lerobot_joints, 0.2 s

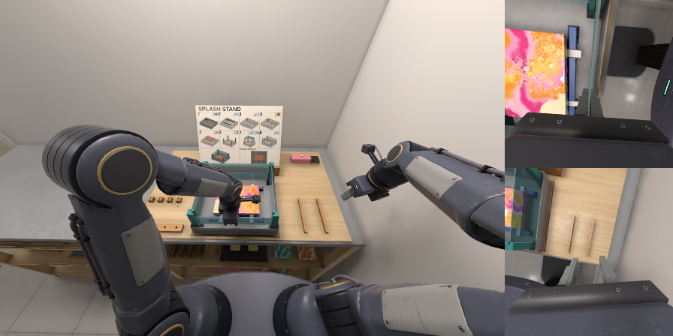R joints -104 14 -128 114 2 54 -41, 366 -330 261, 25 7 -97, 26 -97 0, 40. L joints -39 33 -16 120 -15 37 -54, 354 71 101, 0 -1 -100, -100 2 0, 2. Torso joints 577. Base. Head 0 47. Camera 52 -1 730, 68 0 -73, 0 -100 0
{"right_j1.pos": -104.0, "right_j2.pos": 13.5, "right_j3.pos": -127.6, "right_j4.pos": 114.0, "right_j5.pos": 2.3, "right_j6.pos": 54.4, "right_j7.pos": -40.9, "right_grip.pos": 36, "left_j1.pos": -38.8, "left_j2.pos": 33.2, "left_j3.pos": -16.0, "left_j4.pos": 120.1, "left_j5.pos": -15.1, "left_j6.pos": 37.0, "left_j7.pos": -53.6, "left_grip.pos": 2, "t1.pos": 576.9, "forward.pos": 0.0, "left.pos": 0.0, "turn_left.pos": 0.0, "pan.pos": 0.0, "tilt.pos": 47.0}

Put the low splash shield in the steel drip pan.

{"right_j1.pos": -104.1, "right_j2.pos": 13.6, "right_j3.pos": -127.7, "right_j4.pos": 114.1, "right_j5.pos": 2.3, "right_j6.pos": 54.4, "right_j7.pos": -41.0, "right_grip.pos": 36, "left_j1.pos": -37.9, "left_j2.pos": 36.3, "left_j3.pos": -16.0, "left_j4.pos": 120.8, "left_j5.pos": -15.6, "left_j6.pos": 33.0, "left_j7.pos": -53.3, "left_grip.pos": 0, "t1.pos": 576.9, "forward.pos": -0.1, "left.pos": 0.0, "turn_left.pos": 0.0, "pan.pos": -0.1, "tilt.pos": 47.0}
